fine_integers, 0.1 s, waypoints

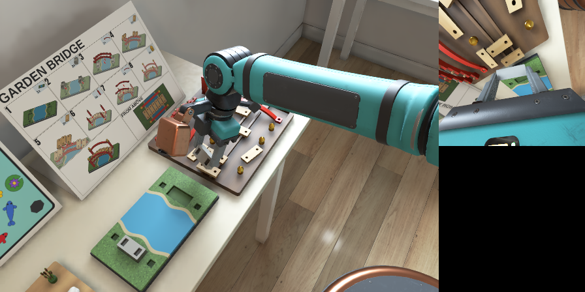R 647 -171 92, 16 22 -96, -83 56 -1, 58. Camera 427 311 786, 22 -58 -79, -94 -35 -1
64714,-17089,9153,-13508,25490,1719,5764

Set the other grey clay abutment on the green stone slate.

64879,-14317,9167,-12349,24511,2521,4553
